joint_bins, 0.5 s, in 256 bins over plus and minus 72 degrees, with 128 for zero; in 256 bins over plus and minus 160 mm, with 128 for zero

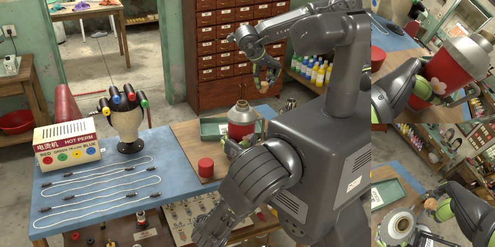R joints 133 27 -124 102 -71 107 -28, 434 -219 323, 0 0 -100, -7 -100 0, 28, tips 15 25 124, 24 68 125, 6 67 125, -10 43 56, -22 42 51. L joints 23 7 -68 95 -47 -47 154, 471 -152 98, 47 -86 -21, -88 -47 -2, 96, tips 19 12 123, 23 -110 122, 5 -102 126, -13 -102 121, -28 -104 102. Torso joints 437. Base. Camera -324 632 859, 71 -47 -53, -58 -81 -5

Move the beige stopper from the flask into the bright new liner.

137 156 118 146 124 135 136 35 128 127 129 128 129 129 128 129 129 128 128 128 128 128 128 128 128 128 128 128 128 128 234 128 128 128 128 128 128 128 128 128 128 128 128 128 128 128 128 128 128 128
